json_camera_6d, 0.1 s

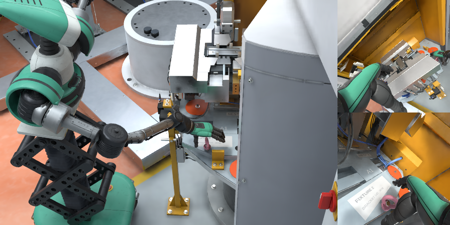R 172 122 1892, 29 69 66, 94 -32 -8, 96, tips 14 -10 123, 21 106 124, 4 106 125, -13 107 122, -28 104 102. L -69 -489 1825, 7 75 66, -99 -3 14, 96, tips 15 12 123, 21 -106 124, 4 -106 125, -13 -107 122, -28 -104 102. Camera 1402, -7 -75 -66
{"right": {"position": [0.172, 0.122, 1.892], "rotation": [-0.161, -0.649, 0.743, 0.944, -0.321, -0.075], "gripper": 0.096, "thumb": [0.014, -0.010, 0.123], "index": [0.021, 0.106, 0.124], "middle": [0.004, 0.106, 0.125], "ring": [-0.013, 0.107, 0.122], "little": [-0.028, 0.104, 0.102]}, "left": {"position": [-0.069, -0.489, 1.825], "rotation": [-0.131, 0.660, -0.740, -0.989, -0.035, 0.144], "gripper": 0.096, "thumb": [0.015, 0.012, 0.123], "index": [0.021, -0.106, 0.124], "middle": [0.004, -0.106, 0.125], "ring": [-0.013, -0.107, 0.122], "little": [-0.028, -0.104, 0.102]}}

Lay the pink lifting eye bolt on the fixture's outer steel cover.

{"right": {"position": [0.166, 0.124, 1.896], "rotation": [-0.140, -0.649, 0.748, 0.950, -0.302, -0.084], "gripper": 0.096, "thumb": [0.015, -0.012, 0.123], "index": [0.021, 0.106, 0.124], "middle": [0.004, 0.106, 0.125], "ring": [-0.013, 0.107, 0.122], "little": [-0.028, 0.104, 0.102]}, "left": {"position": [-0.069, -0.489, 1.825], "rotation": [-0.131, 0.660, -0.739, -0.989, -0.035, 0.144], "gripper": 0.096, "thumb": [0.015, 0.012, 0.123], "index": [0.021, -0.106, 0.124], "middle": [0.004, -0.106, 0.125], "ring": [-0.013, -0.107, 0.122], "little": [-0.028, -0.104, 0.102]}}
